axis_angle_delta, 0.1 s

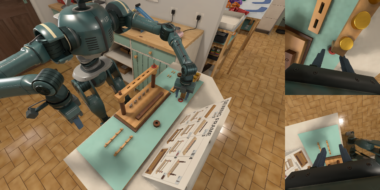R 372 -370 242, 0 0 -100, -100 1 0, 42. L 577 170 54, -1 1 -100, 97 25 0, 48. Base. Camera 762 -433 712, -43 52 -74, 78 62 -2

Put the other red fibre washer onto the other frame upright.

right position: 0.0 0.0 0.0
left position: 0.1 0.0 -0.9; rotation: 0.32 -0.82 -0.47 0.2
base: 0.0 0.0 0.0
